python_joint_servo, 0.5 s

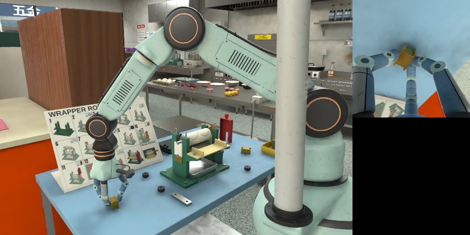R joints -42 50 90 -6 37 -37, 406 375 27, 0 0 -100, 11 99 0, 14, tips 0 -32 147, 4 4 145, -7 4 144. Torso joints 310. Base. Camera -286 672 501, 74 -61 -27, -64 -77 0
arm.servo_j([-0.728, 0.865, 1.564, -0.104, 0.647, -0.653])
arm.gripper.move(0.014)
arm.move_thumb(0.000, -0.032, 0.147)
arm.move_index(0.004, 0.004, 0.145)
arm.move_middle(-0.007, 0.004, 0.144)
torso.move(0.310)
base.move(0.000, 0.000, 0.000)

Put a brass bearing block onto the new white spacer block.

arm.servo_j([-0.728, 0.825, 1.577, -0.101, 0.674, -0.601])
arm.gripper.move(0.000)
arm.move_thumb(0.000, -0.014, 0.141)
arm.move_index(-0.013, -0.008, 0.132)
arm.move_middle(0.007, -0.004, 0.134)
